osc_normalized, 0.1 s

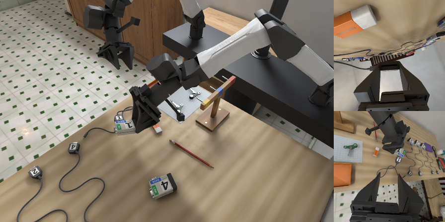R 529 -214 177, 38 65 -66, 90 -10 43, 47. L 615 -44 79, 86 -21 -47, 34 92 21, 49. Camera 835 342 636, -45 -49 -75, -74 67 0

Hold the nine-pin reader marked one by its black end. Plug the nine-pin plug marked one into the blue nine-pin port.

[0.000, 0.000, 0.000, 0.000, 0.000, 0.000, -0.25, 0.019, 0.055, -0.026, -0.041, 0.084, -0.020, -0.20]
